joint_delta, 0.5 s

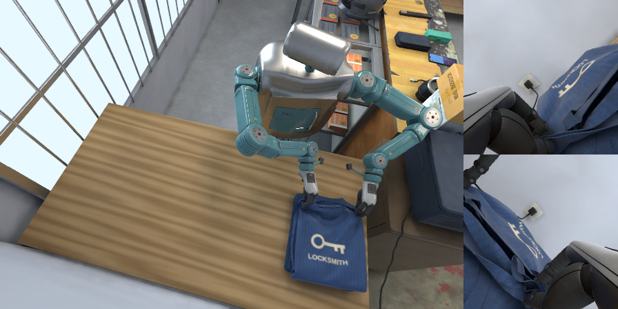R joints 105 1 -118 108 25 -93 113, 524 30 73, 46 -10 -88, 88 12 45, 0, tips 18 35 124, 21 50 126, 7 49 125. L joints 77 68 -89 124 3 -45 84, 560 247 75, 46 -10 -88, -87 16 -47, 0, tips 13 -35 124, 22 -48 125, 5 -49 126. Torso joints 229. Base. Camera 854 -309 1045, -49 2 -87, -2 100 4

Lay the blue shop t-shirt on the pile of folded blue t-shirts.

R496499498502498497502500t502540479i496471484m498490493 L497501500501496499502501t508461479i495527484m501516490 B500500500
